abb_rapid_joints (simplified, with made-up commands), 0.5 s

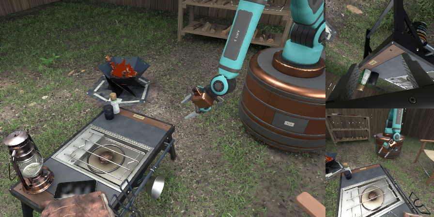R joints -19 40 124 -103 35 117, 758 111 382, 52 -41 -75, 11 90 -42, 72. Camera 1117 926 1049, -23 -77 -60, -96 29 -1
MoveAbsJ [-19.2,39.9,123.8,-103.4,35.2,116.5], v10, fine, tool0;
g_MoveTo 71.7;

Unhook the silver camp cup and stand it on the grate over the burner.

MoveAbsJ [-30.6,52.1,117.3,-113.4,52.5,135.6], v300, fine, tool0;
g_MoveTo 40.2;
